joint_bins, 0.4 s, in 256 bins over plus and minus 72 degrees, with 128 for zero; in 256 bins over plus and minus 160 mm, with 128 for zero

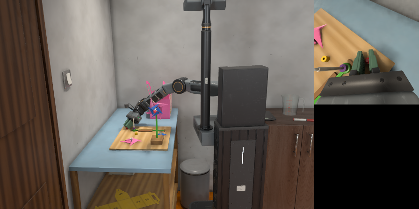R joints -58 79 47 -113 -56 -113, 287 632 37, -51 62 -59, 77 64 1, 15. Torso joints 528. Base. Camera -1595 467 700, 96 -2 -27, -3 -100 -3

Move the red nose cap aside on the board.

130 107 167 148 143 110 0 128 128 128 128
